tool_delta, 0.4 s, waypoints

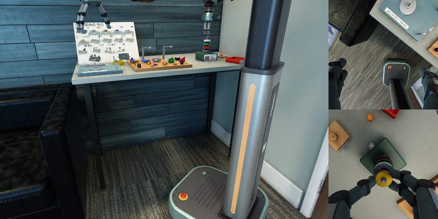R 304 101 1567, -1 100 0, -32 -1 -95, 20, tips 0 -20 145, 12 19 146, -12 16 146. L -311 19 1005, 0 100 0, 62 0 79, 126, tips 0 75 145, 12 -74 147, -12 -74 147. Base. Camera 1124, 0 39 92, 100 1 0

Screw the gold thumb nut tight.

R504499500501500604486t500514494i500487495m500491497 L499500500500500500500 B499500500
